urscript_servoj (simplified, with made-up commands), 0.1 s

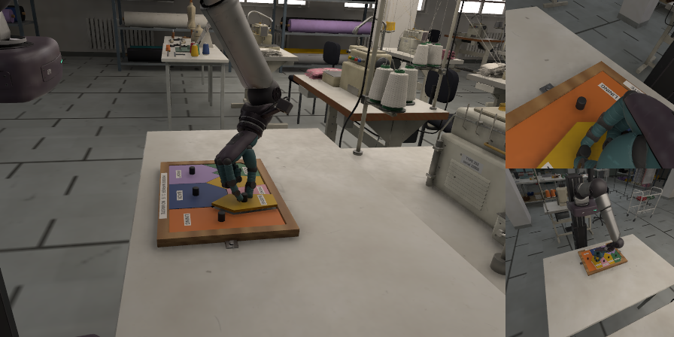R joints 5 76 15 74 137 -73 20, 506 -79 42, 13 -34 -93, -94 -34 -1, 3, tips 15 32 124, 16 57 126, 6 44 69, -10 40 62, -20 38 55. Torso joints 886. Base. Camera 310 -785 427, 27 87 -40, 96 -27 4
servoj([0.0858, 1.3300, 0.2570, 1.2853, 2.3895, -1.2694, 0.3424])
rq_move(246)
set_thumb([0.015, 0.032, 0.124])
set_index([0.016, 0.057, 0.126])
set_middle([0.006, 0.044, 0.069])
set_ring([-0.010, 0.040, 0.062])
set_little([-0.020, 0.038, 0.055])
set_torso([0.886])
set_base([0.000, 0.000, 0.0000])

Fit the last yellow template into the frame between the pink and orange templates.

servoj([0.0848, 1.3458, 0.2551, 1.2751, 2.3862, -1.2629, 0.3450])
rq_move(255)
set_thumb([0.016, 0.043, 0.121])
set_index([0.018, 0.046, 0.121])
